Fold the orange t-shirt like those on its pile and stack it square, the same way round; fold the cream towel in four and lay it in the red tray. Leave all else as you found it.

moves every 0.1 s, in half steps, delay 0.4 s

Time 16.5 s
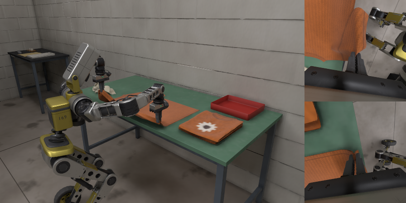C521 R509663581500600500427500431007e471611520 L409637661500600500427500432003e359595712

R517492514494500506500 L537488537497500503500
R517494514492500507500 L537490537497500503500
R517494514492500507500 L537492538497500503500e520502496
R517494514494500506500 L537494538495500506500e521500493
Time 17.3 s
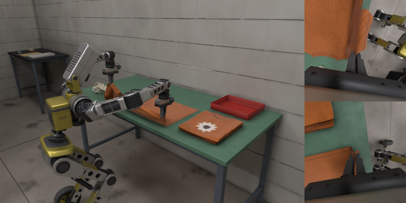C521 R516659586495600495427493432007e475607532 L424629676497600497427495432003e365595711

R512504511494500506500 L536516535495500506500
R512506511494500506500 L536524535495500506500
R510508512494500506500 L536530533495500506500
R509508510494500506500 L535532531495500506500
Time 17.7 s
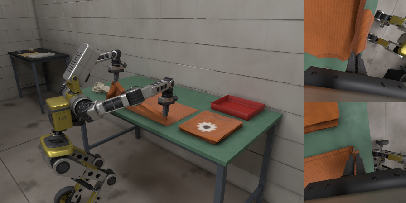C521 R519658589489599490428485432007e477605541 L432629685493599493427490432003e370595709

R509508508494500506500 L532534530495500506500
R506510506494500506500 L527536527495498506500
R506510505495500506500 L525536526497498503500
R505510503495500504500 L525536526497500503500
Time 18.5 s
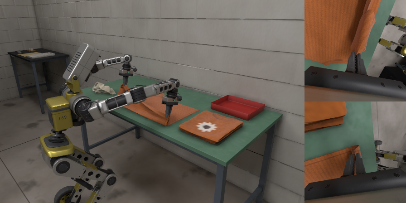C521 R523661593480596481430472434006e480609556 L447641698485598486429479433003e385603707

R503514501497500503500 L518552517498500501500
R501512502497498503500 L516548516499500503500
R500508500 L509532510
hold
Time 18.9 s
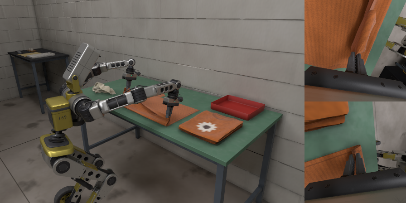C521 R524663594477595479431469435006e480611560 L452650703482597484429476433003e390607705

hold
hold
hold
hold
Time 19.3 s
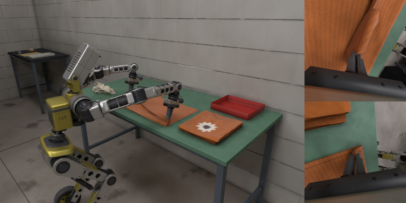C521 R524666594475594476432466435006e481613563 L455660706481597482430474434003e395613704

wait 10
R497496497 L488476487
R494492494 L473450475499500498500
R491488490502502499500 L465440469501500497500
R491490490 L463446468501500497500e460464513
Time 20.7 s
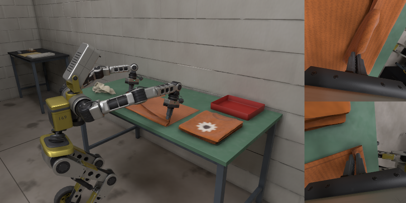C521 R524666594476594477432466435006e481613563 L455660706481597483430474434003e394613704

R491492490501500497500 L462452466502500499500
R488494489 L462456466502500499500
R488494487 L461462464
R488496487502500499500 L461468464501500497500
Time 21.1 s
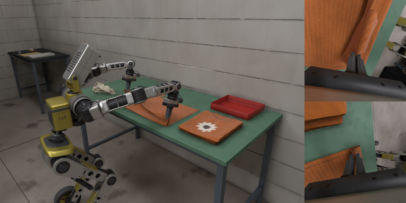C521 R523664593476594477431467435006e480611560 L449650701483597484429476433003e389608707

R488498487 L459474463
R486498488501500497500 L458480461501500497500e463482508
R485500486503500497500 L458484461501500497500
R484502484 L455486458503500497500
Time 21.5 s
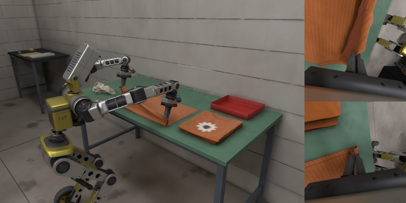C521 R520663590477595478431468435006e480609554 L441641693484598485429478433003e381602709

R484502484503500497500 L454488456503500497500
R484504484 L453490456503500497500
R481504481503500497500 L452494454503500497500e467486502
R482506483 L454496456
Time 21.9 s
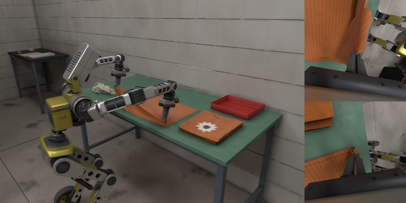C521 R517663587479596480430471434006e479608547 L432637685487598487429481433003e372599711

R488504489502500499500 L470498472502500499500
hold
L500500500
hold
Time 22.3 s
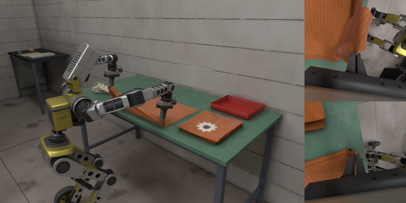C521 R513663584481596482430474434006e478608540 L422635675489599490428486432003e365597712

hold
hold
hold
hold
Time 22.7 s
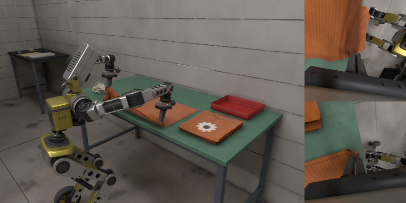C521 R513664583481597482430474434006e477608537 L419635673490599491428486432003e363596712

R508500506498500501500 L515508514498500501500
R515500514 L530514528
R518502517499500503500 L536520535497500503500
R516502516497500503500 L536520533
R513502515 L534522533499500503500
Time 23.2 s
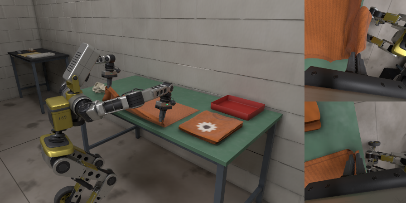C521 R513664583481597482430474434006e477608537 L419635673490599491428486432003e363596712

R512502513498500501500 L533524531497500503500e520510498
R512504511499500503500 L532526530497500503500
R512506511497500503500 L532530530497500503500
R512508511 L531532530497500503500
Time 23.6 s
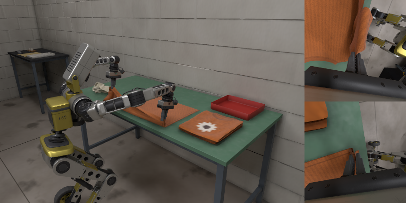C521 R516664586479596481430472434006e479608543 L426639679488599489428483432003e367599713

R509508510496500501500 L528532529497500503500
R509508508 L527532527499500503500
R509508508499500503500 L529532526497500503500
R508508506 L530532528497500503500
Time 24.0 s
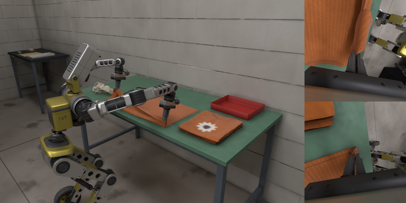C521 R519665589478595479431469435006e480610549 L433644686485598486429480433003e372602712

R506508506 L530534528497500503500
R506508506498500501500 L527534527497500503500e529514491
R506508505 L527534527497500503500
R506508505 L527536525497500503500
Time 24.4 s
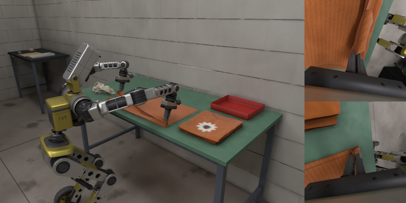C521 R521667590476595478431467435006e481611554 L439651692483597484429476433003e378606712

R505508503 L527538525497500503500
R503508503 L527538525497500503500
R503506503 L524534522497500503500
L514522512
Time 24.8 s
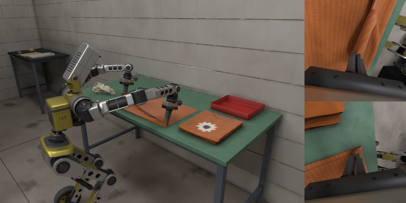C521 R522668592476594477431466436006e481613557 L446659698480596481430473434003e384610710

L504508505
hold
hold
hold
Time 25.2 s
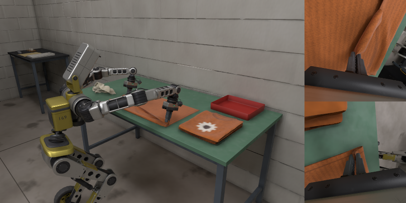C521 R523670592476594477431466436006e481614558 L451667703478595479431469435003e392616707

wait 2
L509504508
R500502500 L517508515
R502504499 L520510517
L517508515
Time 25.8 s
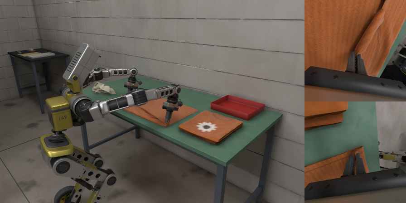C521 R523670592476594477431466436006e481614559 L452668704478595479431469435003e392616707

R500502500 L509506510
hold
hold
hold
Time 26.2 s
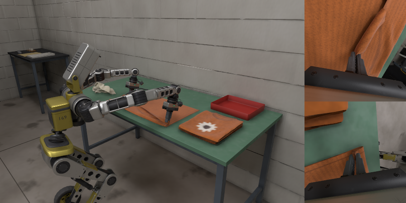C521 R523670592476594477431466436006e481614559 L455669706478595478431469435003e396618704

hold
R503498503502500499506 L504498505503500497510
R509496508505500496518 L509496508505500494522
R512494511506498494500 L509496510506500494500
R512494511506498492513 L511496509506500494512
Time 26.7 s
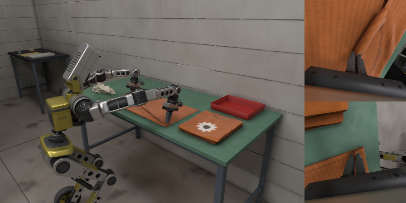C521 R523671592476594477431466436006e481614559 L456670707478595479431469435003e398619703

R509496510506500492500 L509496510506500494500
R509496510506500494512 L509496510506500494513
R511494509506500494500 L509496510506500494500
R509494510506500494500 L509498508506500494500
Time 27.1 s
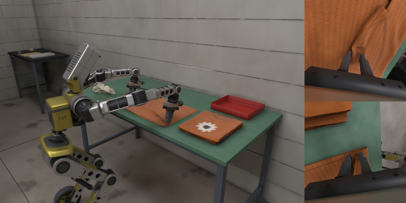C521 R525670594479596480431471434037e481614559 L457669709481597482430474434037e397618703

R506498506 L506500505
L503500501501500497500
hold
hold
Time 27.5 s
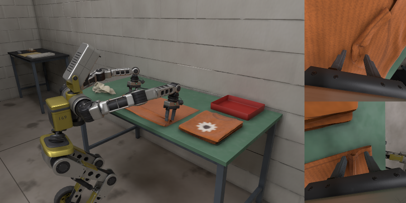C521 R527669596484597484429477433049e481613558 L460668711486598487429481433050e397617703

hold
R500500500511500488510e497484463 L493500490508500491509e469478520
R503502501521500479520 L485500480518500484519
R503500501524502476500 L483498480521500479500
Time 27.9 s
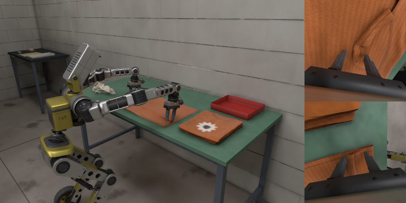C521 R527669597485598485429479433049e481613558 L460668711488598488428483432050e396617704

R506504506524500476500 L493502490521500479500
R509508510524500476500 L499510498520500477500
R512512513522500478500 L505516503520500477500
R516508516514500485500 L511514509512500486500
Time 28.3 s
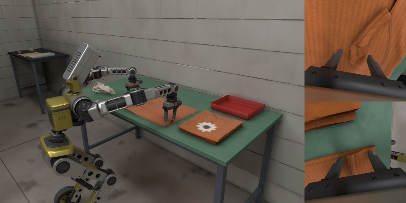C521 R528669597495600494428492431069e480611551 L458668708495600497427494432069e390613707

R518504517506500494500 L517506514505500494500
R521500521 L523502518
R524500524502500499500 L528500523502500499500
R526500528 L532500528
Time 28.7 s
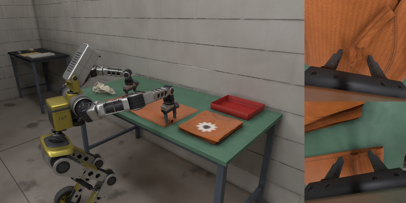C521 R530671599511599511428516432069e478611538 L458670708512599511428516432069e381611712

R527500525 L537500530
R527502525 L535500531e532508481
R524500524501500497500 L534498527501500497500e527502481
R522498522 L531498526
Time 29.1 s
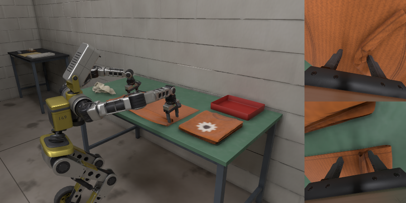C521 R535671604513598513428518433069e480612542 L464671713513598513429518432069e384612711

R521496521501500497500 L531498526
R521496519501500497500 L529496524504500499500
R519494515 L526494523503500497500
R511496509 L517496514
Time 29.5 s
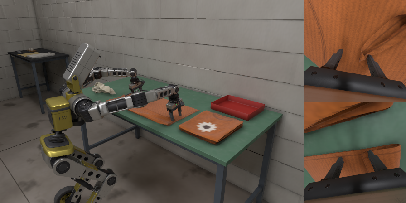C521 R540671609514598513429519433069e481614551 L471671719514598513429519433069e391614707

R504498505
R500498500502500499500
hold
R500500500
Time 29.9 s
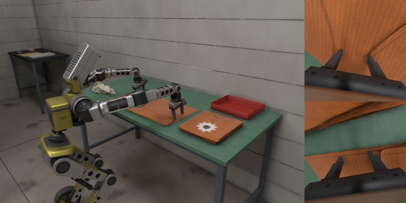C521 R544670613515598514429520433069e481615557 L477670724515598514429520433069e397616703

hold
R499496503498500501500 L499496503
R495478506494500506500 L495480510494500506500
R490458509489498512493 L486462515489498512493
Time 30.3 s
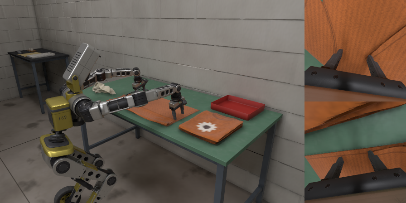C521 R544670613515598514429521433069e482615558 L477670724515598514429521433069e398617702

R478462517487496512500 L474468517487496512500
R469478522488494510492 L460480521490496509487
R461488529492494507500 L445492526492494509500
R450490533492494507494 L433492526492494509494
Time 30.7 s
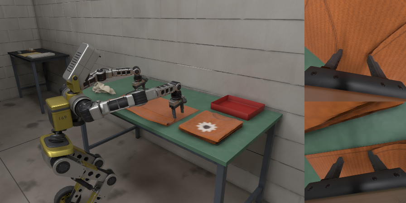C521 R544666614512599512428517432069e481615560 L476667725512599511429517432069e399617701

R438494536492496509500 L418494526492494509500e434484550
R434496538492496509500 L414498527492496507500e425484549
R458498526 L443500518494496506500
R484500509 L479500507497498503500
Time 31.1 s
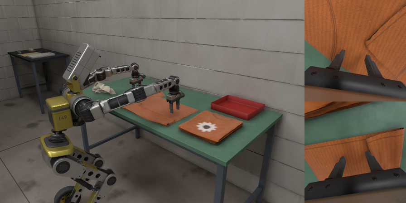C521 R537662619505600504430507429050e480613569 L467663730504600505430506429050e398616702

hold
hold
B501500500
B509500498
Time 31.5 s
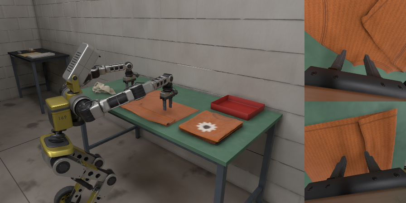C521 R526661625501600500432500427050e478610571 L453662735500600500432500426050e385613711

B524500496
B540500494
L503504501 B548500492
B547500492
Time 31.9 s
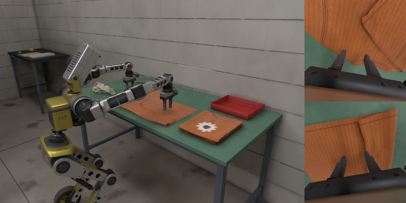C521 R526661625500600500432500427050e479610571 L453662735500600500432500426050e385613711

B537500494
B521499496
hold
B499500500
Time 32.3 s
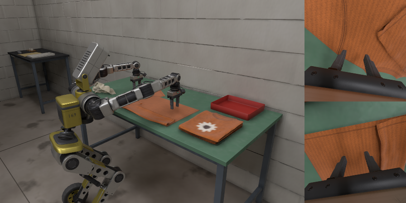C521 R541661631500600500430500428050e490610577 L470662742500600500431500428050e399613718

B500501500
B503500500
B504500500
B505500499
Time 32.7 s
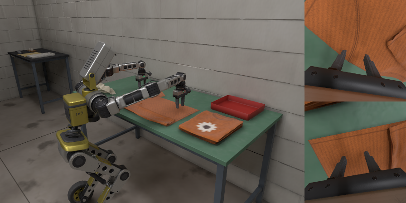C521 R548661634500600500430500429050e499610581 L479662745500600500430500429050e410613723

B506500499
B507500499
B507500499
B508500498
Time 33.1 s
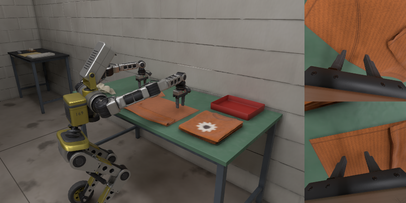C521 R549661634500600500430500429050e500610581 L479662746500600500430500428050e411613724

B508500498
B509500499
B509500499
B510500498
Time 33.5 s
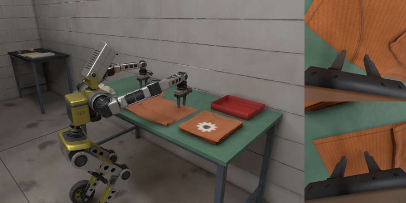C521 R552661635500600500429500429050e502610582 L482662747500600500430500429050e413613725

B510500498
B511500498
B511500498
B511500498
